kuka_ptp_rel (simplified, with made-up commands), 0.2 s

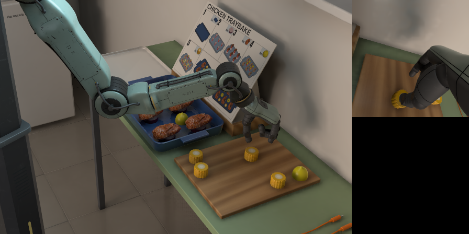R joints 47 22 86 -2 -72 3, 528 -467 936, 0 1 -100, 64 -77 -1, 31, tips 19 22 149, 19 91 150, 8 52 90, -13 48 80. Torso joints 745. Base. Camera -662 -1079 1900, 64 52 -56, 64 -77 2

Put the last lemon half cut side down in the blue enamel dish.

PTP_REL {A1 2.50, A2 5.38, A3 -8.66, A4 -0.60, A5 3.00, A6 1.11}
GRIP(31.3)
